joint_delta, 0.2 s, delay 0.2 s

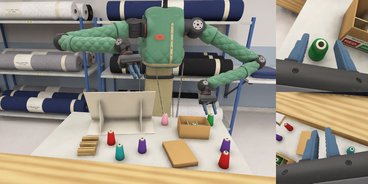R joints 72 64 -76 125 -136 49 49, 774 -224 410, 74 35 -58, 43 -90 0, 14. L joints 26 63 -76 134 -14 -72 -89, 535 264 92, 78 4 -63, 5 -100 0, 50. Torso joints 850. Base. Camera 1626 -236 653, -93 2 -36, 2 100 0

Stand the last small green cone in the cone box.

L500500500500501500500450 B500500500
